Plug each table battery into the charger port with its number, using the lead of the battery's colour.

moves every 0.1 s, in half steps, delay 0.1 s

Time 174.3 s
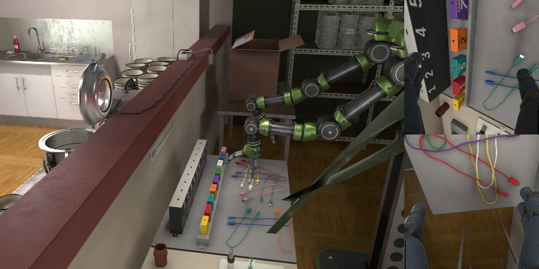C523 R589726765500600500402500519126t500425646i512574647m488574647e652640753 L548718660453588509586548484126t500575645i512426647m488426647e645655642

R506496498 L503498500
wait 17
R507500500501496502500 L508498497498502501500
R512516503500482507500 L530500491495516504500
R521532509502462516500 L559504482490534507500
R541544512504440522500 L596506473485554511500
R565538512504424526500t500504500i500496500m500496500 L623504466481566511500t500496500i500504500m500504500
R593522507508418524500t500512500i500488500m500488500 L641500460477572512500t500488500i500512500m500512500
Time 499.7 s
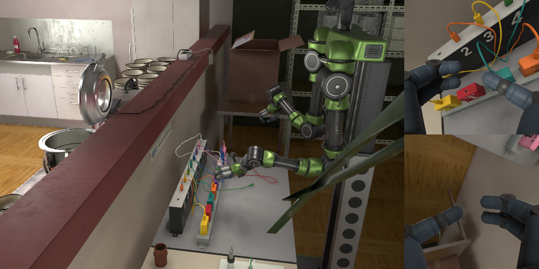C523 R599713805458588524411466470023t500480629i512520631m488520630e653690721 L520720636414551510543559568026t500522630i512479631m488479631e646689616

R459582372480536517500 L557486356441540493500
R459580372479536515500 L558484355443540492500
R459578372478536514500 L560482354443542489500
R459576372477538512500 L559480352445542488500
R461574370477538509500 L556478351443542486500
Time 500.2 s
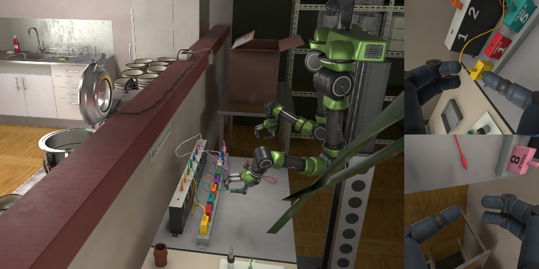C523 R589731777455586524411454501025t500478630i512520631m488521630e668687713 L533717604421560513561577519026t500522630i512479631m488479631e644689621

R461572370475538506500 L556478351445542485500
R463568369474538501500 L557474353444542484500
R461562370472538498500 L560472354447544481500
R461558370471538494500 L560468354449544477500
R461552368470538489500 L560466354452542475500
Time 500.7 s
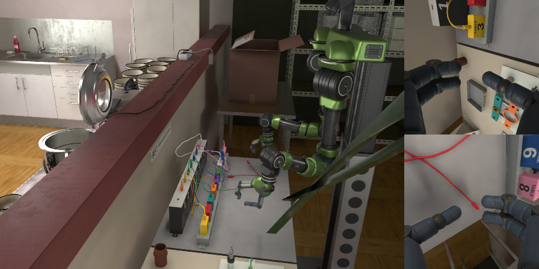C523 R581746750460589521417455533025t500478630i512520631m488521630e671687720 L544712574432572511567568471026t500522630i512479631m488479631e636690619

R461548368469538485500 L558462355453542472500
R461542370469538478500 L559460356456542470500
R463542376470536475500 L559456356457542467500
R465546387471536469500 L560454358460540465500
R470550401474534467500 L558452362461540466500
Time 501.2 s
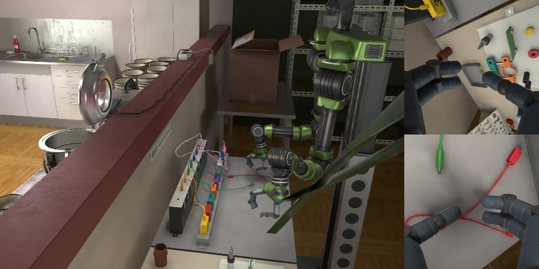C523 R575755726475596513424472559025t500478630i512520631m488521630e661689725 L555705548448585506564544437026t500522630i512479631m488479631e627690611

R476552426479532468500 L553454378467536467500
R484550450485526472500 L544460400471530474500
R491536474492516481500 L528474436480518482500
L517486468
L507494490495502496500
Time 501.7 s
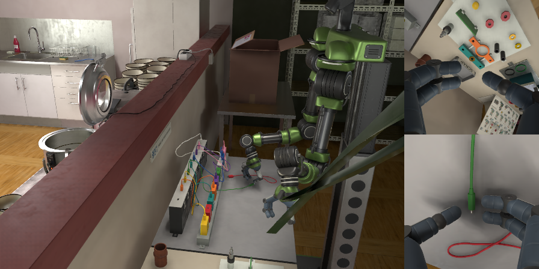C523 R571766711497600503435496576025t500478630i512520631m488521630e645690725 L565698524466594497552516416026t500522630i512479631m488479631e619687599

L504496499
hold
hold
hold
hold
R500500503 L502498506
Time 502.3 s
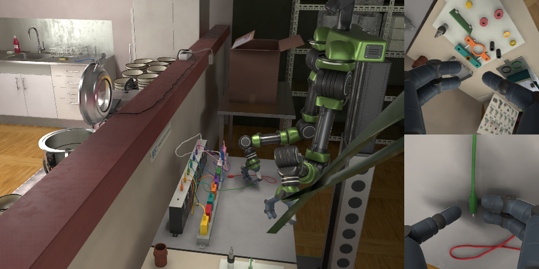C523 R570766710499600503436497577025t500478630i512520631m488521630e644690725 L566697523468595495552513416026t500522630i512479631m488479631e619687599

hold
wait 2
R501500502
hold
hold
R502510503498498501500t500502499i500499499m500499500
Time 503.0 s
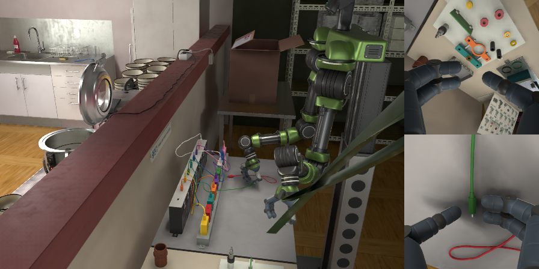C523 R570766710498600503436497577025t500478630i512520631m488521630e644690725 L566697523468595495552513416026t500522630i512479631m488479631e619687599

R504520505497496500500t500507497i500495498m500496499
R504528505t500502499i500499500m500499500
R502530503t500506497i500495498m500495498
R502532503t500499502i500500501m500499501
R501530502t500504499i500497499m500497499
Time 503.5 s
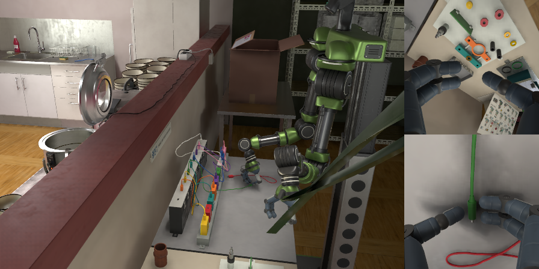C523 R570772711499600502434498576016t500484627i512516629m488517629e642690725 L566697523468595495552513416026t500522630i512479631m488479631e619687599

R501522502t500497502i500501501m500501501
Ri500501501
Rt500501503i500497501m500497501
Ri500496501m500496501 L501500502
hold
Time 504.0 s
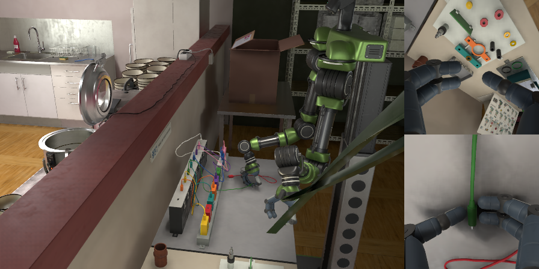C523 R570773711499600501434498575013t500485627i512515630m488516630e641689725 L566697523468595495552513416026t500522630i512479631m488479631e619687599

Rt500502502i500496500m500496500
Rt500502502i500496500m500495500
Rt500497502i500496500m500500501
Rt500500501i500499499m500499499
Rt500506497i500494497m500494497
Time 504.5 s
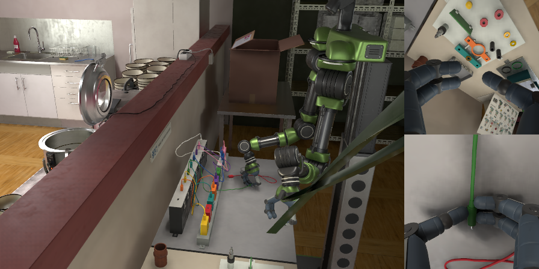C523 R570773711499600501434498575007t500487627i512511630m488512630e641689725 L566697523468595495552513416026t500522630i512479631m488479631e619687599

Rt500512494i500491495m500490495
Rt500512493i500490495m500489495
Rm500490495
hold
Rt500510494
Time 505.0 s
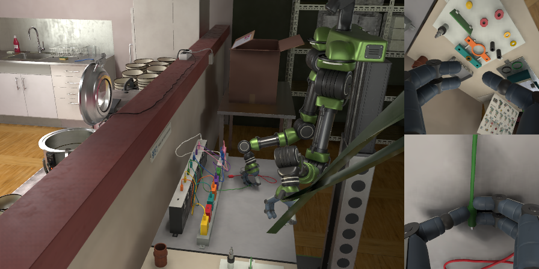C523 R570774711498600502434498575004t500490626i512510629m488511629e641689725 L566697523468595495552513416026t500522630i512479631m488479631e619687599

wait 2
R501476502496502508500
R493442500491506519500
R474404501482512540500
R456380500473516559500
R438370500471518570500
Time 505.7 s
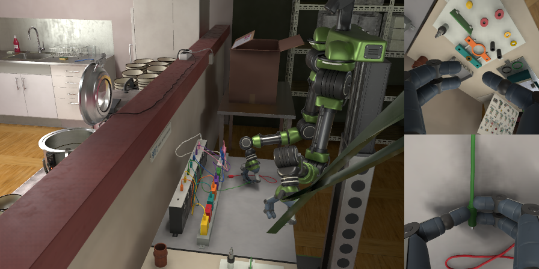C523 R567764711486599496438494578004t500490626i512510630m488511630e651690725 L566697523468595495552513416026t500522630i512479631m488479631e619687599

R428368500472518574500
R421370500472520574500
R418372502472520574500
R419372504473520571500
R420370506474518570500
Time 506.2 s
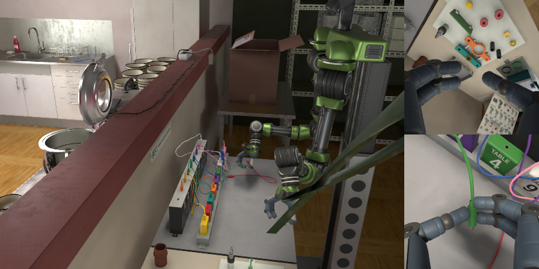C523 R552740710443580484453484587004t500490626i512510630m488511630e662689724 L566697523468595495552513416026t500522630i512479631m488479631e619687599

R424370508474518570500
R425370509474518570500
R430368509476520569500
R430368509476520569500
R431376510475522572500
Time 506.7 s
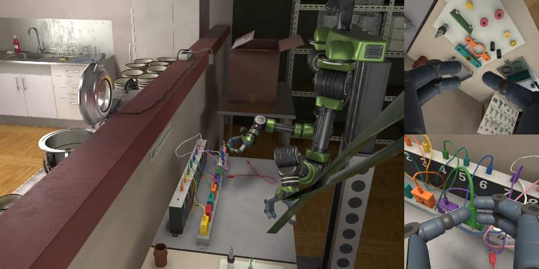C523 R535713711410541483474482595004t500490626i512510630m488511630e666688722 L566697523468595495552513416026t500522630i512479631m488479631e619687599

R432398512475526575500
R442470512478528565500
R457548512481528548500
R479616508488524528500
R494646505493520515500
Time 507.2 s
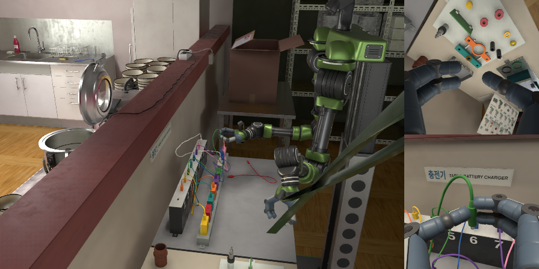C523 R522698713400494497497491600004t500490626i512510630m488511630e662689724 L566697523468595495552513416026t500522630i512479631m488479631e619687599

R508656501498518504500
R514652499500518500500
R514636499502518499500
R510610500500518500500
R507570500
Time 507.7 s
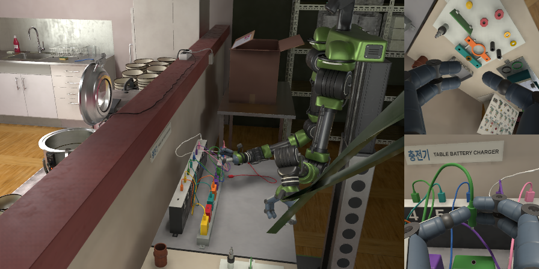C523 R522728714401488510511494599004t500490626i512510630m488511630e653690725 L566697523468595495552513416026t500522630i512479631m488479631e619687599

R504536502500508500500
hold
hold
hold
hold
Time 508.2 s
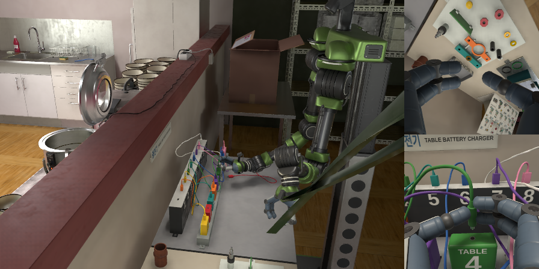C523 R522737714402488516517494598004t500490626i512510630m488511630e648690725 L566697523468595495552513416026t500522630i512479631m488479631e619687599

hold
hold
R504510499500500503500
R506520498501500504500
R504524499502500506500
R501520502
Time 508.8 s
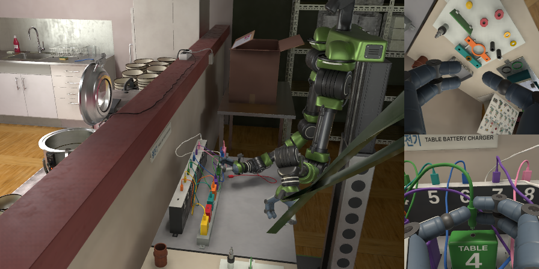C523 R522739713402486516517494598004t500490626i512510630m488511630e647690725 L566697523468595495552513416026t500522630i512479631m488479631e619687599

R498514501
R497510502
R498510501
R501512502
hold
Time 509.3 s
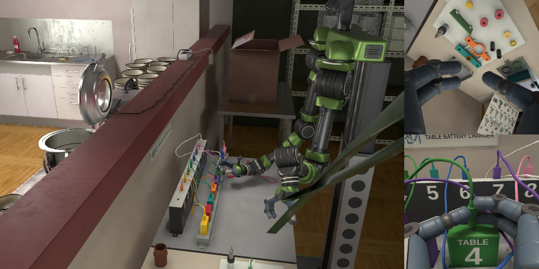C523 R522742713403485516517493598004t500490626i512510630m488511630e642690725 L566697523468595495552513416026t500522630i512479631m488479631e619687599

R504508502499500498500
hold
hold
hold
hold
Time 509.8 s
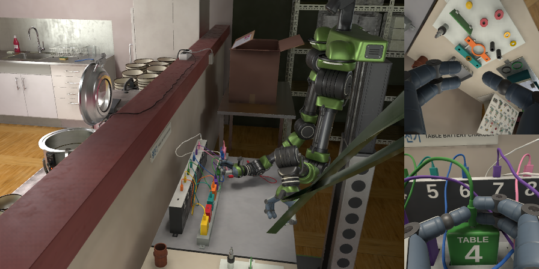C523 R522742713402485516517494598003t500490626i512510630m488511630e641689725 L566697523468595495552513416026t500522630i512479631m488479631e619687599

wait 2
R501506502
R501512502
R501516502
R504522502
R504524502499500496500
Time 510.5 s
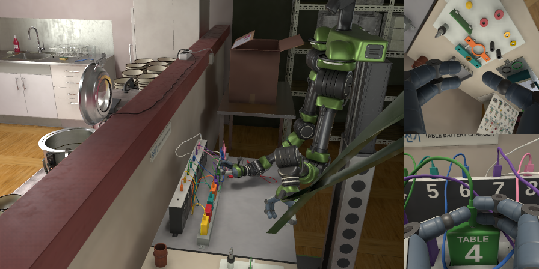C523 R522743713402485516517494598003t500490625i512510630m488512630e640689725 L566697523468595495552513416026t500522630i512479631m488479631e619687599

R502526503
R502526503
Rt500509496i500489493m500489494
R504510502
R506502501
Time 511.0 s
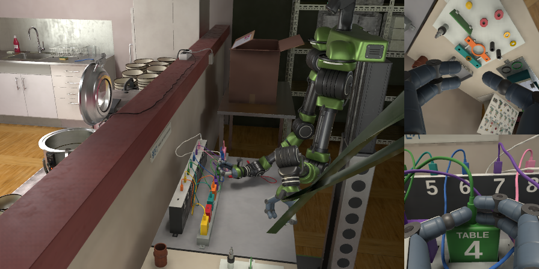C523 R521744713402486516517494598003t500492625i512511631m488511630e638689725 L567697523468595495552513416026t500522630i512479631m488479631e619687599

R504498502
R504498502499500498500
R504498502
hold
hold
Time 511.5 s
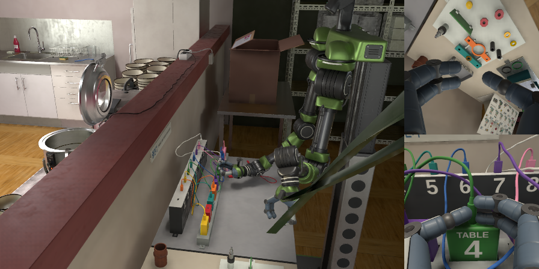C523 R522744713402488516517494598002t500492626i512511632m488511630e641689725 L566697523468595495552513416026t500522630i512479631m488479631e619687599

Rt500508496i500489493m500490495
Rt500506497i500491494m500492496
hold
hold
hold
R504498502
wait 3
